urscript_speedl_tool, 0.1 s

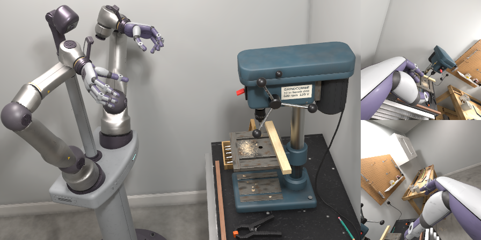R -286 758 1331, 88 45 -15, -15 -5 -99, 106, tips 18 -11 136, 28 116 137, 6 116 138, -18 116 134. L -201 757 1631, 25 38 -89, -95 -9 -31, 44, tips 17 -29 137, 26 -95 141, 6 -83 138, -13 -63 130. Camera 1330, -6 56 82, 99 11 0

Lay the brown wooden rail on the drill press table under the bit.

speedl(in_tool([0.000, 0.000, 0.000, 0.00, 0.00, 0.00]), a=5) # right
rq_move(56) # right
set_thumb([0.241, 0.337, -0.157]) # right
set_index([0.011, 0.110, -0.073]) # right
set_middle([0.000, 0.152, -0.050]) # right
set_ring([-0.020, 0.110, -0.050]) # right
speedl(in_tool([0.000, 0.000, 0.000, 0.00, 0.00, 0.00]), a=5) # left
rq_move(151) # left
set_thumb([0.000, 0.000, 0.000]) # left
set_index([0.000, 0.000, 0.000]) # left
set_middle([0.000, 0.000, 0.000]) # left
set_ring([0.003, 0.037, -0.014]) # left
